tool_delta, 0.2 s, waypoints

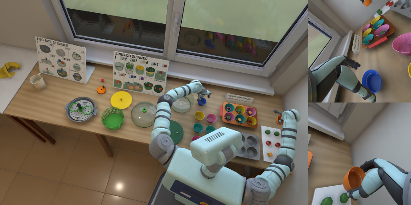R 904 1196 591, 0 100 0, 82 0 57, 58, tips 13 5 104, 18 76 105, 3 75 105. L 413 1272 804, 0 100 0, -95 0 -32, 79, tips 13 7 104, 18 -84 106, 3 -86 105. Base. Camera 1354, 3 86 51, 100 -3 0

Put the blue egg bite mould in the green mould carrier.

R500500500500500500485t501508500i500496500m500496500 L500501505500500500500t500500500i500498500m500500500 B500500500
